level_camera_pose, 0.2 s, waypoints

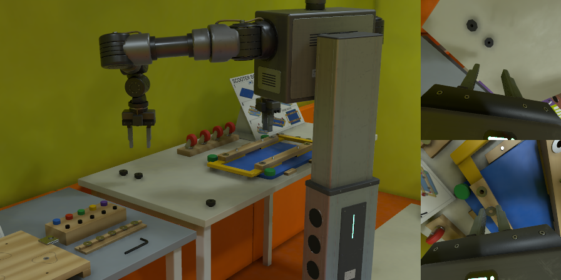R 237 637 2405, 0 100 0, 56 0 -83, 23. L -248 586 1996, 0 100 0, 100 0 -1, 49. Base. Camera 727, 0 28 96, 100 0 0
R559659851500600500556500417023 L438646749500600500600500499049 B500500500

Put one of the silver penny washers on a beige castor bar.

R557663848499600500558500419015
